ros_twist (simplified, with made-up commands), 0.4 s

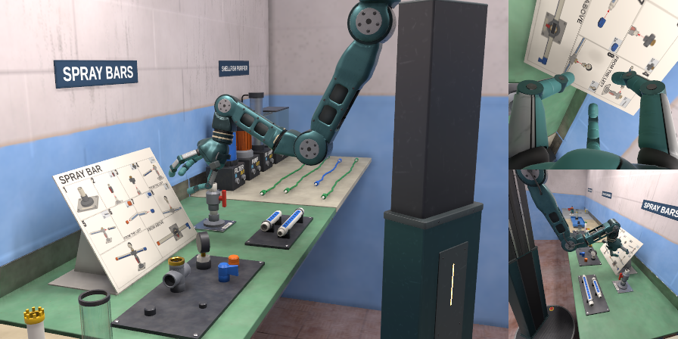R 494 308 188, 53 56 -64, 58 31 76, 66, tips 0 -42 152, 36 21 152, -35 20 153. Base. Camera -782 1040 504, 77 -60 -20, -62 -79 -1

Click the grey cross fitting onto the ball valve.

twist: {linear: {x: -0.124, y: 0.074, z: -0.011}, angular: {x: 0.25, y: 0.33, z: -0.57}}
gripper: {position: 0.066}
thumb: {thumb_x: 0.000, thumb_y: 0.000, thumb_z: 0.000}
index: {index_x: 0.000, index_y: 0.000, index_z: 0.000}
middle: {middle_x: 0.000, middle_y: 0.000, middle_z: 0.000}
cmd_vel: {linear: {x: 0.000, y: 0.000}, angular: {z: 0.000}}
